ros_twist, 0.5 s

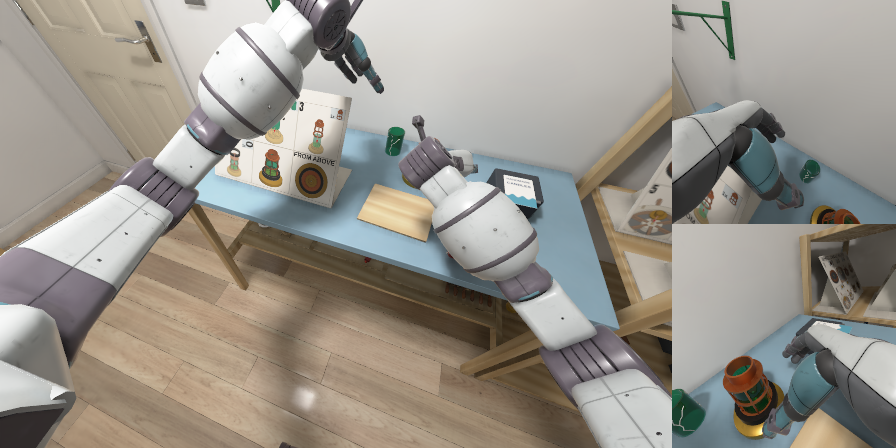R 858 -98 92, 63 19 -76, 33 -94 4, 112, tips 21 -8 153, 33 124 155, 9 124 155. L 906 144 292, 34 -54 -77, -77 -63 10, 97, tips 21 1 153, 29 -116 155, 6 -117 155. Base. Camera 214 22 569, 60 17 -78, 28 -96 0

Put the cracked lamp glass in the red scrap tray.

right_twist: {linear: {x: -0.161, y: -0.177, z: 0.090}, angular: {x: 0.13, y: -0.13, z: 0.49}}
right_gripper: {position: 0.112}
right_thumb: {thumb_x: 0.000, thumb_y: 0.000, thumb_z: 0.000}
right_index: {index_x: 0.000, index_y: 0.000, index_z: 0.000}
right_middle: {middle_x: 0.000, middle_y: 0.000, middle_z: 0.000}
left_twist: {linear: {x: 0.116, y: -0.104, z: -0.203}, angular: {x: 0.07, y: -0.11, z: 0.51}}
left_gripper: {position: 0.097}
left_thumb: {thumb_x: 0.000, thumb_y: 0.000, thumb_z: 0.000}
left_index: {index_x: 0.000, index_y: 0.000, index_z: 0.000}
left_middle: {middle_x: 0.000, middle_y: 0.000, middle_z: 0.000}
cmd_vel: {linear: {x: 0.000, y: 0.000}, angular: {z: 0.000}}
